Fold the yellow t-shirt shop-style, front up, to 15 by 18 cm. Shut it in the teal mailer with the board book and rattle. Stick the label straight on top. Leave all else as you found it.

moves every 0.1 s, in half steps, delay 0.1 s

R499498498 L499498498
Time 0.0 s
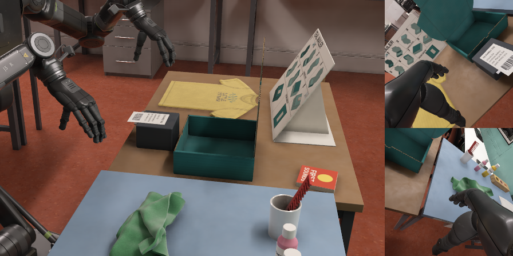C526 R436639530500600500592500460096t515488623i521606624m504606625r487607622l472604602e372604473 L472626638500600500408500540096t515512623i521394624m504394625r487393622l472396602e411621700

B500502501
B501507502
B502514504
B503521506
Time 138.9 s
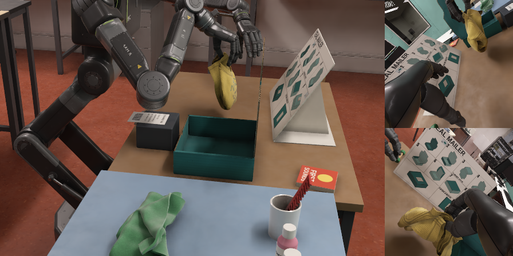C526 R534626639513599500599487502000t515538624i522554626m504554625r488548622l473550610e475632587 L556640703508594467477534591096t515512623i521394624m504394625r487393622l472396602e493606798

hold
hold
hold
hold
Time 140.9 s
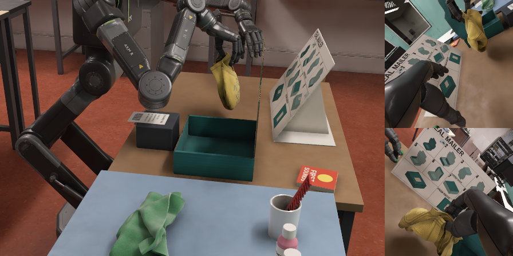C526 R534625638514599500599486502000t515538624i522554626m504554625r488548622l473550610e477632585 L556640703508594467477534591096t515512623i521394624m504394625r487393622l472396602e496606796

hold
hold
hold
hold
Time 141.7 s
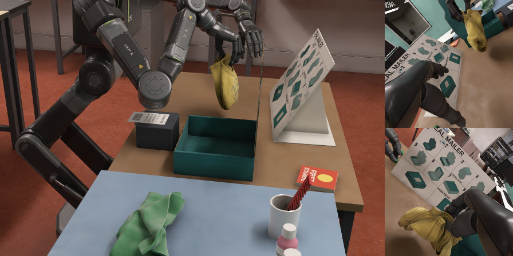C526 R534625638514599500599486502000t515538624i522554626m504554625r488548622l473550610e477632585 L556640703508594467477534591096t515512623i521394624m504394625r487393622l472396602e496606796

hold
hold
hold
hold
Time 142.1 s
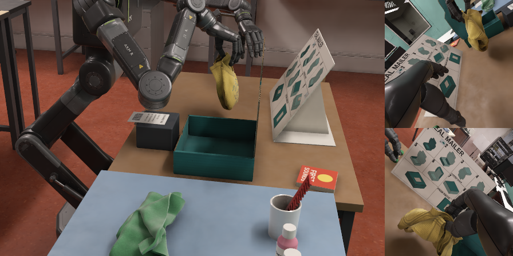C526 R534625638514599500599486502000t515538624i522554626m504554625r488548622l473550610e477632585 L556640703508594467477534591096t515512623i521394624m504394625r487393622l472396602e496606796

hold
hold
hold
hold
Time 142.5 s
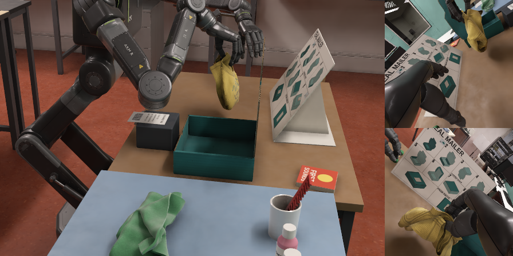C526 R534625638514599500599486502000t515538624i522554626m504554625r488548622l473550610e477632585 L556640703508594467477534591096t515512623i521394624m504394625r487393622l472396602e496606796

hold
hold
hold
hold
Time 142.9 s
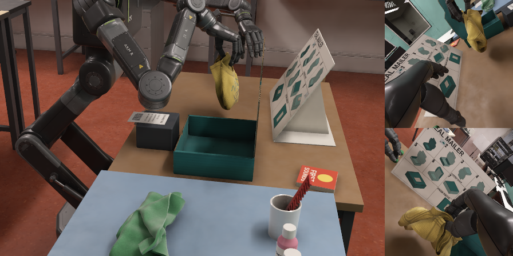C526 R534625638514599500599486502000t515538624i522554626m504554625r488548622l473550610e477632585 L556640703508594467477534591096t515512623i521394624m504394625r487393622l472396602e496606796

L507498515502500499500t500495501i500509501m500505500r500505500l500503502
L518498532506498498500t500490501i500515501m500511500r500511500l500508504
L531500552510496497500t500488501i500515501m500512500r500511500l500509505
L542502561512496496500t500486500i500512500m500512500r500511500l500508504
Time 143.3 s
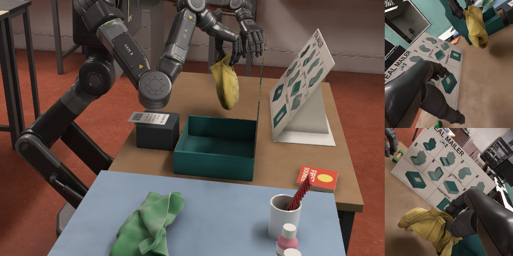C526 R534625638514599500599486502000t515538624i522554626m504554625r488548622l473550610e477632585 L559640707509595470477532592087t515505624i521406625m504401625r487401622l472401605e495606797

L549506561513496494500t500487500i500512500m500512500r500511500l500506503
L554508551513496494500t500487500i500512500m500512500r500511500l500508502
L559510532515494493500t500486500i500511500m500512500r500511500l500511502
L558510512515494493500t500489500i500505500m500512500r500512500l500511501
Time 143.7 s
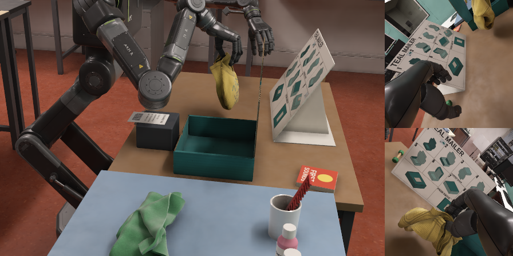C526 R534625639514599500599486502000t515538624i522554626m504554625r488548622l473550610e477632585 L570642720514597479475524594057t515490624i521420625m504416625r487414622l472411609e496604797

L564514497516496495500t500497500i500504500m500505500r500506500l500510500
L571516489516496495500t500498500m500504500r500505500l500504500e551498449
L579520483516496495500i500503500m500501500r500503500l500503500e556496439
L580522482516496495500t501489498i500506499m500503499
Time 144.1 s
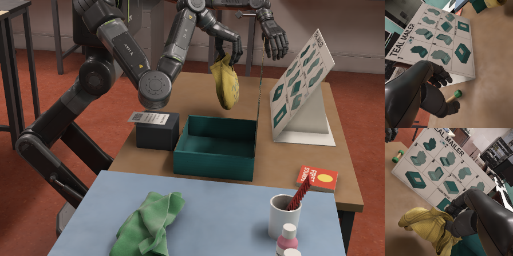C526 R534625638514599500599486502000t515538624i522554626m504554625r488548622l473550610e477632585 L585645720518598490472515595043t515483624i521426625m504424625r487423622l472421609e505605788

L574526484516496495500t500501500i500501500m500501500
L569530483516496495500t499500500i500498500
L559538481515498496500t499504501
L545542476510500497500i500498500
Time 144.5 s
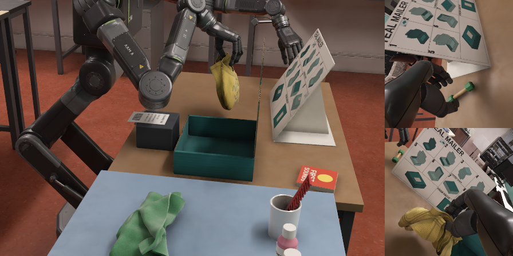C526 R534625638514599500599486502000t515538624i522554626m504554625r488548622l473550610e477632585 L601652717520598501470505595039t515481624i521427625m504426625r487425622l472423609e515605774

L531538478507500499500
L519532482506500501500
L510516490
L502504496
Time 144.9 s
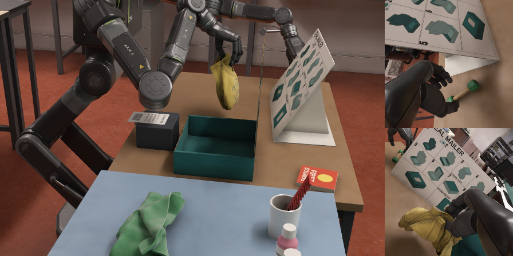C526 R534625638514599500599486502000t515538624i522554626m504554625r488548622l473550610e477632585 L607660713519598506471500596040t515481624i521426625m504426625r487425622l472423609e521605761

hold
hold
hold
hold
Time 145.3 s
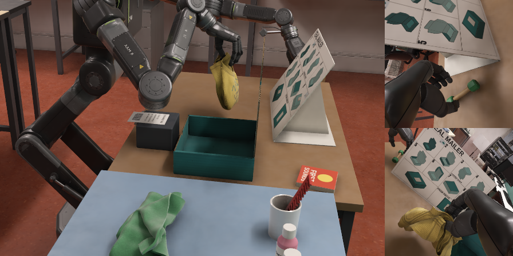C526 R534625638514599500599486502000t515538624i522554626m504554625r488548622l473550610e477632585 L607660713520598506471500596040t515481624i521426625m504426625r487425622l472423609e521606760

hold
L497496500
hold
L497496500
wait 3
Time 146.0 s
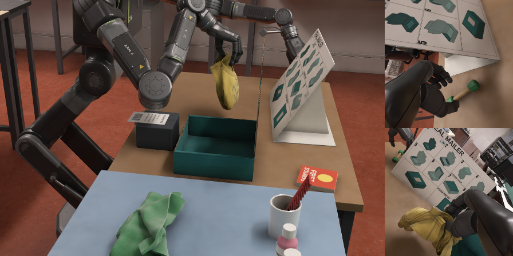C526 R534625638514599500599486502000t515538624i522554626m504554625r488548622l473550610e477632585 L607660713520598506471500596040t515481624i521426625m504426625r487425622l472423609e521606760

hold
L497502500
L499508498
L499518498
L499522498
L498528501
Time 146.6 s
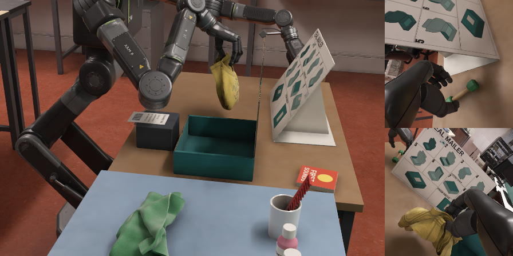C526 R534625638514599500599486502000t515538624i522554626m504554625r488548622l473550610e477632585 L607662713520598506471500596040t515481624i521426625m504426625r487425622l472423609e521606759

L500528500
L499528498
L499524498
L497518500
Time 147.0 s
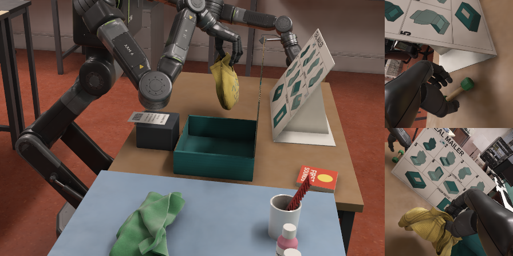C526 R534625638514599500599486502000t515538624i522554626m504554625r488548622l473550610e477632585 L608668713520598506471500596040t515481624i521426625m504426625r487425622l472423609e521609756

L499512498
L499506498
hold
L498498501502498499500
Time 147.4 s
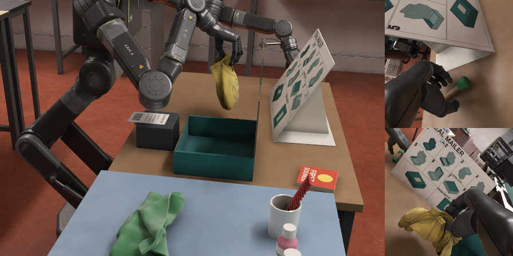C526 R534625638514599500599486502000t515538624i522554626m504554625r488548622l473550610e477632585 L608672713520598506471500596040t515481624i521426625m504426625r487425622l472423609e521610754

hold
hold
hold
Lt500495500i500505500m500505500r500506500l500504500
hold
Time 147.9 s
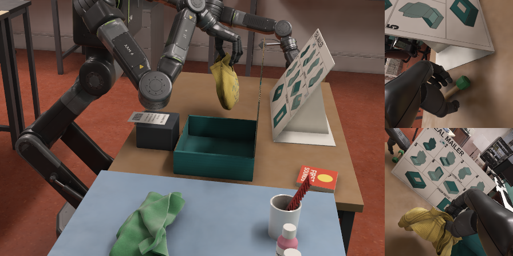C526 R534625638514599500599486502000t515538624i522554626m504554625r488548622l473550610e477632585 L608672713520598507470500595040t515481624i521426625m504426625r487425622l472423609e521610754

Lt500495500m500505500r500506500l500504500
Lt500496500i500505500m500505500r500506500l500504500
Lt500496500m500505500r500506500l500505500
Lt500496500i500505500m500505500r500506500l500505500
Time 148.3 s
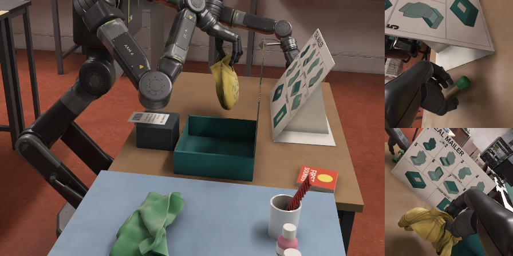C526 R534625638514599500599486502000t515538624i522554626m504554625r488548622l473550610e477632585 L608672713520598507470500595029t515476624i521431625m504431625r487432622l472427609e521610754

Lt500496500i500505500m500505500r500506500l500505500
Lt500495500i500505500m500505500r500506500l500506500
Lt500495500i500505500m500505500r500506500l501506500
Lt500495500i500505500m500505500r500506499l501506500
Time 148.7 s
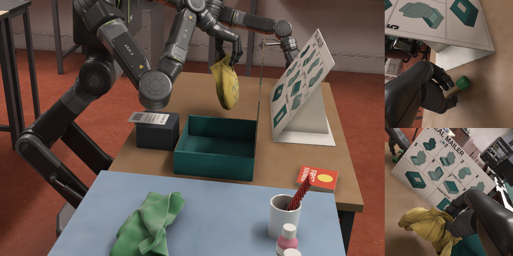C526 R534625638514599500599486502000t515538624i522554626m504554625r488548622l473550610e477632585 L608672713520598507470500595018t515471624i521437625m504438625r487440622l472434610e521610754

Lt500495500i500505500m500505500r500506499l500506500
Lt500495500i500505500m500505500r500506500l500506500
Lt500499500i500505500m500505500l500506500
Lt500495498i500503499m500501499r500501500l500505500
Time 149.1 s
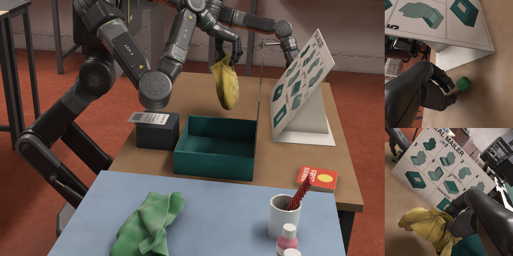C526 R534625638514599500599486502000t515538624i522554626m504554625r488548622l473550610e477632585 L608672713520598507470500595009t515466625i521442626m504443626r487447621l472441610e521610754

Lt501487495i500505497m500502498
Lt502478492i499508496m500503497
Li499509496m500505497
Lt502482493i499511496
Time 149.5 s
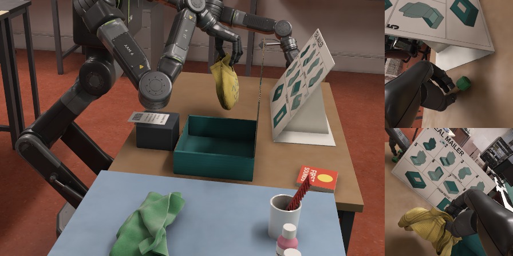C526 R534625638514599500599486502000t515538624i522554626m504554625r488548622l473550610e477632585 L608672713520598507470500595006t515464624i521443625m504443625r487448621l472446610e521610754

Lt502483494m501506498
Li500512496m501506498
hold
hold
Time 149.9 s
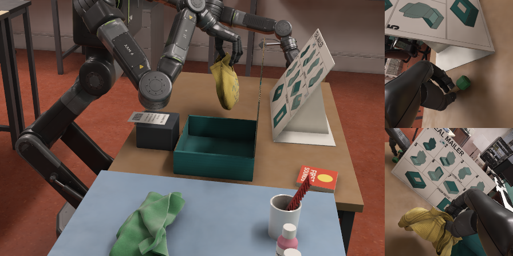C526 R534625638514599500599486502000t515538624i522554626m504554625r488548622l473550610e477632585 L608672713520598507470500595005t515463624i521442626m504443625r487448621l472446610e521610754

hold
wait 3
L497484503
L497466503498502501500
L494446505
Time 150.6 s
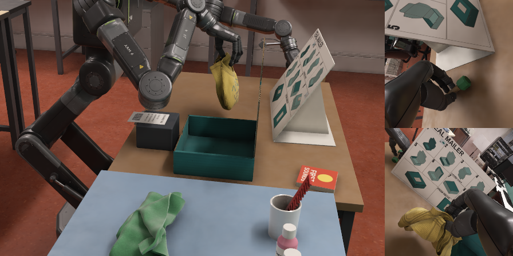C526 R534625638514599500599486502000t515538624i522554626m504554625r488548622l473550610e477632585 L608671713520598507470499595005t515463624i522443626m504444625r487448621l472446610e521610755

L488438507496500501500t502482494i498513495m500506498r500502500l500501500e497476538
L475434517494500502500
L460430524490500503500
L449436529488500504500
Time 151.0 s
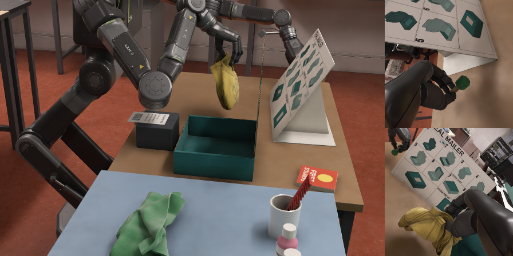C526 R534625638514599500599486502000t515538624i522554626m504554625r488548622l473550610e477632585 L605659715519598504470502596004t515463624i521443626m504445625r487449622l472447610e520606763

L441442529489498506500
L438450522491498505500
L437456515491498505500
L435460509492496506500
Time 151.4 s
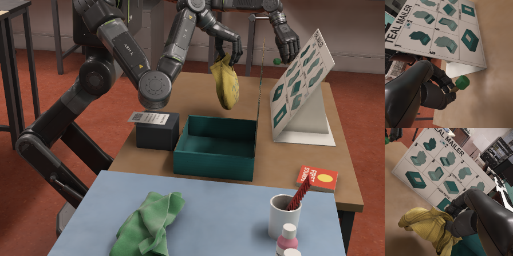C526 R534625638514599500599486502000t515538624i522554626m504554625r488548622l473550610e477632585 L592647721516599496469509595004t515462624i521442626m504445625r487450621l472447610e510604782

L434460507492494506500
L431464504494494505500e460482553
L430464502494494505500e460478550
L425468499494496505500t502486495i499512496m500504498
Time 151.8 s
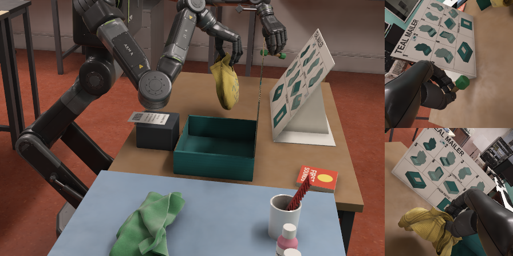C526 R534625638514599500599486502000t515538624i522554626m504554625r488548622l473550610e477632585 L580640722514599492466512593004t515462624i521442626m504445625r487450621l472447610e504602791

L424472495494496505500t502484494i499513495m500505498
L420474490492494506500t502483493i499514494m500505497
L419476488492494506500
L419482486494496505500i500514495
